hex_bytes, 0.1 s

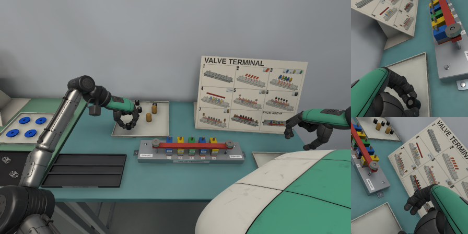R 382 375 318, 0 100 0, -51 0 86, 37, tips 15 21 124, 23 73 125, 6 72 125, -10 40 66, -21 39 60. L -166 476 459, 0 100 0, -90 0 -43, 13, tips 15 -33 124, 23 -61 126, 5 -60 125, -9 -40 60, -21 -40 55. Base. Camera 535, 3 68 73, 100 -4 0

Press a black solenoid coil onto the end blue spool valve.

8008008008008008009ED8008008008008008008008008008008008008008008008ED7117758017FB8D3FFB80080080080080080080080080080C7F47EC7FD7F67F3800800800
